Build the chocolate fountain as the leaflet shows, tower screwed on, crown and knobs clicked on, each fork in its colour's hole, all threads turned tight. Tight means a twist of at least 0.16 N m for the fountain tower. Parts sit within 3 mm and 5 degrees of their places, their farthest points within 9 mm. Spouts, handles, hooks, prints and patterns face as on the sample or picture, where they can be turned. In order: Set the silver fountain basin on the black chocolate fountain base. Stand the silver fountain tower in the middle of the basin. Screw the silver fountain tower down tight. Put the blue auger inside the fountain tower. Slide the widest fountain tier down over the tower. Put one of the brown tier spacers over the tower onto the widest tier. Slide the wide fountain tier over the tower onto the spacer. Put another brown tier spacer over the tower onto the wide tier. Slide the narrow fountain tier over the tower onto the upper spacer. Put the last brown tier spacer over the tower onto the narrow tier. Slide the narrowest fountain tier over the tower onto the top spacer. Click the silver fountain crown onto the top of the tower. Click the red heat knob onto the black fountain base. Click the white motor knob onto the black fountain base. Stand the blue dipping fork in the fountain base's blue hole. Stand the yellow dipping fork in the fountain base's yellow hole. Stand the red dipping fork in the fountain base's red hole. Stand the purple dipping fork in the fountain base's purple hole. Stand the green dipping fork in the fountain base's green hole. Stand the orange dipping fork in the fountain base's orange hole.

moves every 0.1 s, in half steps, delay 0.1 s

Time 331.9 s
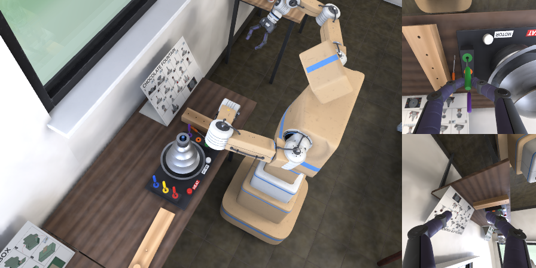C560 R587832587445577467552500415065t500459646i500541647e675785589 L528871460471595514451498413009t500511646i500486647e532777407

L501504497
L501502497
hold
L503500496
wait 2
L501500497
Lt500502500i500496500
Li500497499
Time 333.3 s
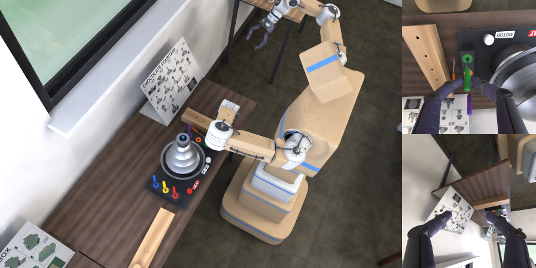C560 R587832587445577467552500415065t500459646i500541647e675785589 L528872460472595514451499413016t500514646i500482646e532778407

hold
hold
hold
Lt500506500i500498500
hold
hold
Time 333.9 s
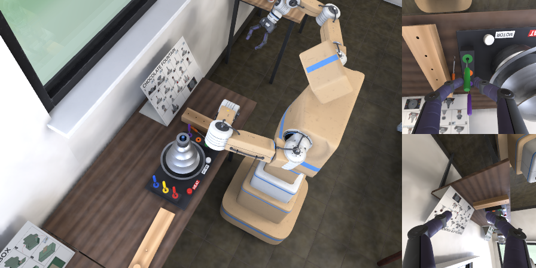C560 R587832587445577467552500415065t500459646i500541647e675785589 L528872460471595514451499413018t500516646i500482647e532778407

hold
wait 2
Lt500495500i500505500
hold
L503496496t500495500i500505500
Lt500495500i500506500
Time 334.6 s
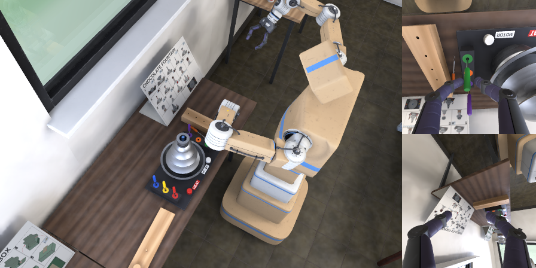C560 R587832587445577467552500415065t500459646i500541647e675785589 L528872460471595514451499413017t500517646i500483647e532778407

Lt500495500i500505500
Lt500495500i500506500
Lt500498499i500504498
Lt500498498i500506497
hold
Lt500495499i500506498
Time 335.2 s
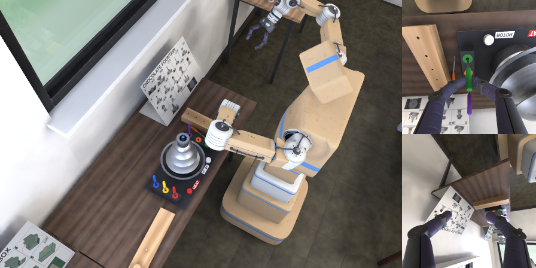C560 R587832587445577467552500415065t500459646i500541647e675785589 L528872460471595514451499413009t500513646i500488647e532778407

Lt500495499
hold
hold
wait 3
L501494497
L503488496501500502500
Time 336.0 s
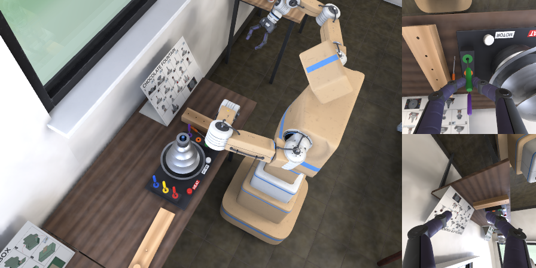C560 R587832587445577467552500415065t500459646i500541647e675785589 L528872460471595514451499413009t500513646i500487647e532778407

L505486496
L505492496503500501500
hold
hold
hold
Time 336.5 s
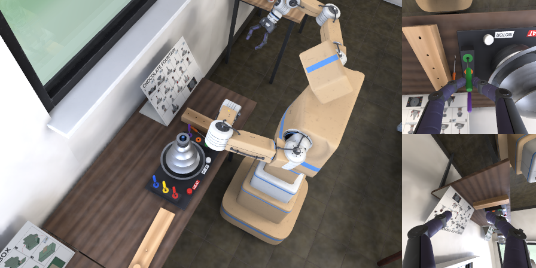C560 R587832587445577467552500415065t500459646i500541647e675785589 L528870460471594515451499413009t500513646i500487647e532777406

L501496497
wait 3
L501500497
L500500500499500503500
L500502500
L502504499499500503500
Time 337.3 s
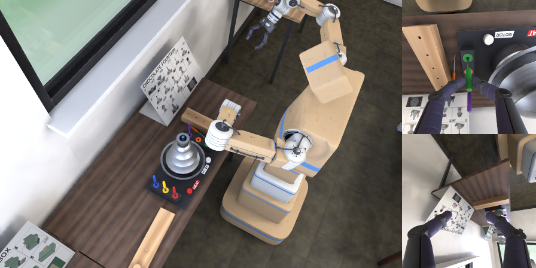C560 R587832587445577467552500415065t500459646i500541647e675785589 L528870460470594515451499413009t500513646i500487647e532777407

L504506498
L501506497
L501504497
hold
hold
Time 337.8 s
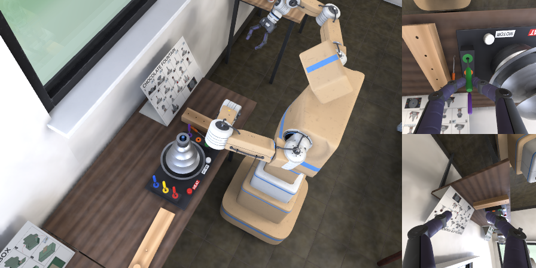C560 R587832587445577467552500415065t500459646i500541647e675785589 L528872460469594515451498413009t500513646i500487647e532778408

L501500497
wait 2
Lt500501500i500498500
hold
Lt500502500i500498500
Li500498500
Lt500502500i500497500
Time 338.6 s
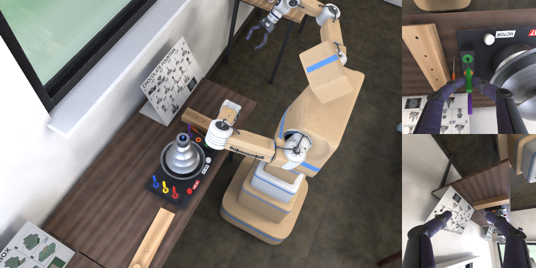C560 R587832587445577467552500415065t500459646i500541647e675785589 L528872460469594515451498413012t500514646i500485647e532778408

hold
Lt500502500
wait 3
Lt500504500i500497500
hold
hold
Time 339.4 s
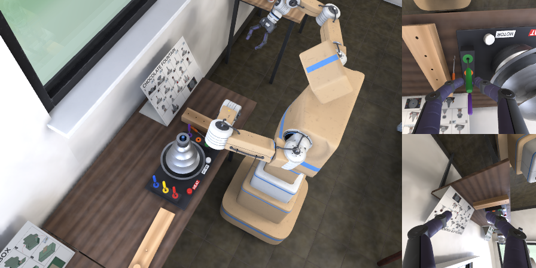C560 R587832587445577467552500415065t500459646i500541647e675785589 L528872460469594515451498413019t500518646i500482647e532778408

hold
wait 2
L499498498t500494500i500506500
L497496499
Lt500494500i500506500
Lt500494500i500507500
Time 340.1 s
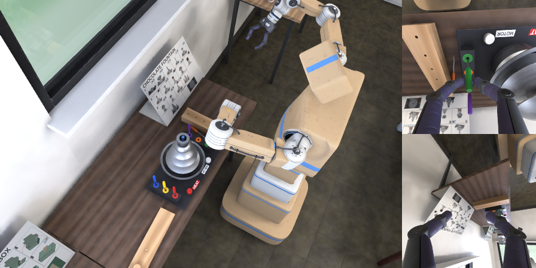C560 R587832587445577467552500415065t500459646i500541647e675785589 L528872460469594515451498413015t500516646i500484647e532778408

Lt500494500i500506500
Lt500499499i500503499
Lt500497498i500507497
hold
Lt500494498i500507497
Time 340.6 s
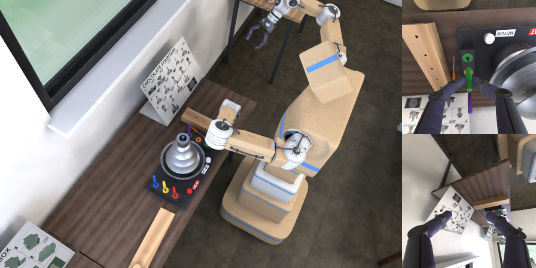C560 R587832587445577467552500415065t500459646i500541647e675785589 L528872460469594515451498413009t500513646i500488647e532778408

hold
L504492494503500501500
L505486491504500505500
L505488493
hold
L501496497
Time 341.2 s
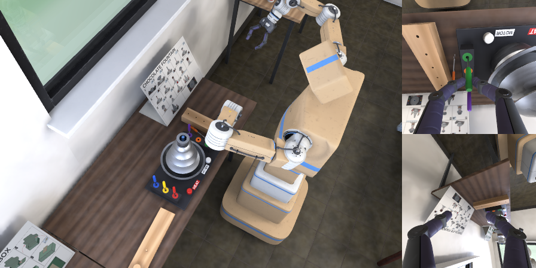C560 R587832587445577467552500415065t500459646i500541647e675785589 L528870460467593517451498413009t500512646i500487647e532777407

hold
hold
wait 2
L501500497
L500500500
L500502500502500499500
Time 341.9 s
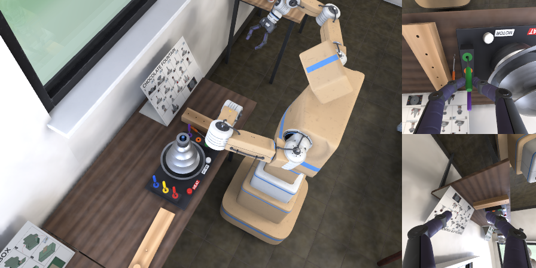C560 R587832587445577467552500415065t500459646i500541647e675785589 L528870460467593516451498413009t500512646i500487647e532777407

L500504500501500497500
L499506498
L500504500
L502502499e502500508
L501502497e502496504
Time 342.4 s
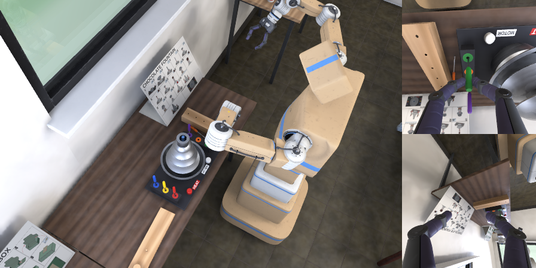C560 R587832587445577467552500415065t500459646i500541647e675785589 L528872460469593517451499413009t500512646i500487647e532779407

Le501498502
hold
hold
L503500496
hold
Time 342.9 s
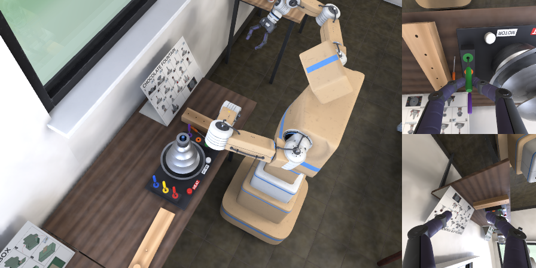C560 R587832587445577467552500415065t500459646i500541647e675785589 L528872460468593517451499413008t500512646i500487647e532778407

hold
Lt500501500i500498500
hold
Lt500502500i500498500
Li500498500
Lt500502500i500498500
Li500497500
Lt500502500
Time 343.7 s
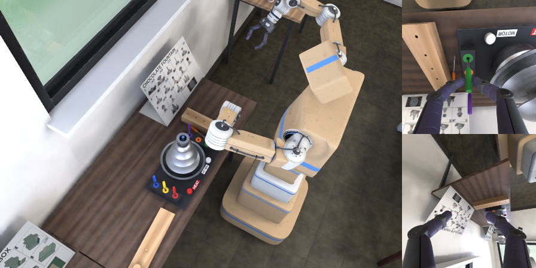C560 R587832587445577467552500415065t500459646i500541647e675785589 L528873460469593517451499413015t500515646i500484647e532778407

hold
hold
hold
Lt500504500i500498500
hold
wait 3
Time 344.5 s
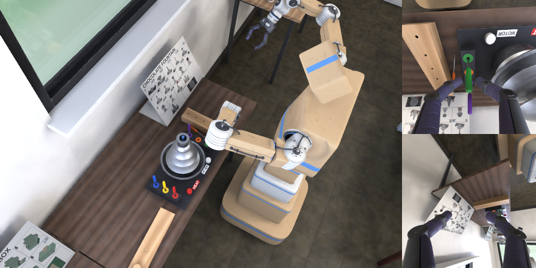C560 R587832587445577467552500415065t500459646i500541647e675785589 L528873460469593517451499413024t500521646i500480647e532778407

hold
L503486496t500507500i500492500
L505470496
L507446492501506502500t500506500
L507428488504512503500
L500420482506522504500
L489418477509530505500
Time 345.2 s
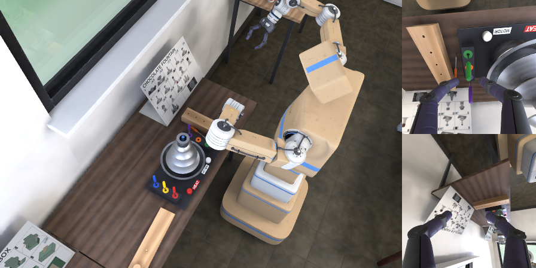C560 R587832587445577466552500415065t500459646i500541647e675785589 L529863459468593519448500415039t500528646i500473647e533772403

L481418474510534506500
L475420472510534506500
L473422471510534506500e522484398
L473422471509534505500
L474422473509534505500
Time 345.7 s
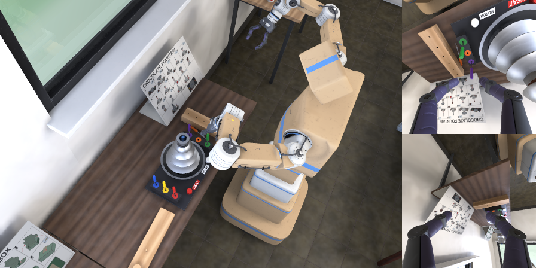C560 R587832586445577466552500415065t500459646i500541647e675785589 L524842454472589536425503433039t500528646i500472647e536764378

L471422472512534506500
L471424472512534506500
L471422472510534506500
L472422474508534507500
L472424474510534506500
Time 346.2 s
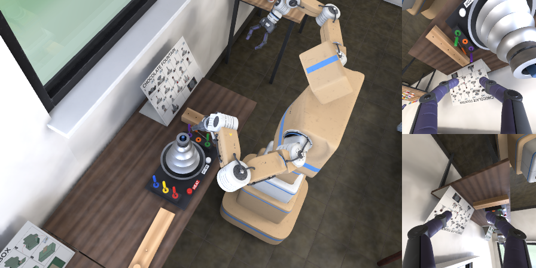C560 R587832586445577467552500415065t500459646i500541647e675785589 L517822447481584551409504460039t500528646i500472647e543765359

L474422473510534506500e515486486
L473424471510534506500
L475430476507530505500
L480444481506524504500
L487458486504518505500
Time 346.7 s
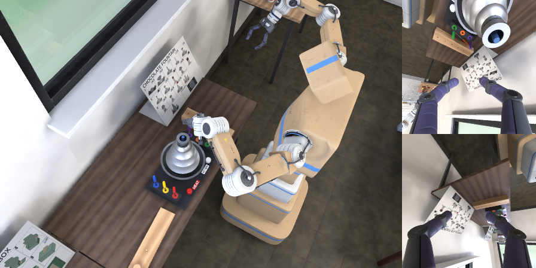C560 R587832586445577467552500415065t500459646i500541647e675785589 L509803441494578562401501488039t500528646i500472647e546762355

L493474490504510503500
hold
L501496497500502500500
L502498499
hold
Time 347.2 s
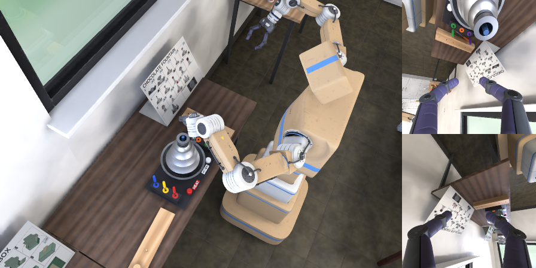C560 R587832586445577467552500415065t500459646i500541647e675785589 L507797439498576564400500497039t500528646i500472647e547760357

hold
B502505500
B504513500
B507522499
B510531499
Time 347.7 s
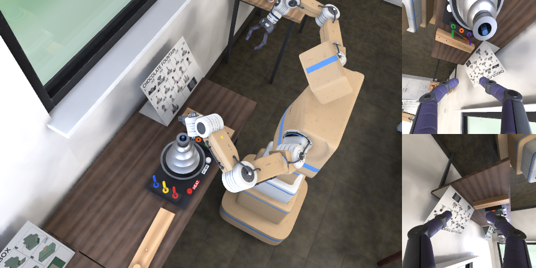C560 R587832586445577466552500415065t500459646i500541647e674785587 L507797439499577564400500498039t500528646i500472647e545760355

B513540499
B516548499
B518554499
B519560499
B520563499
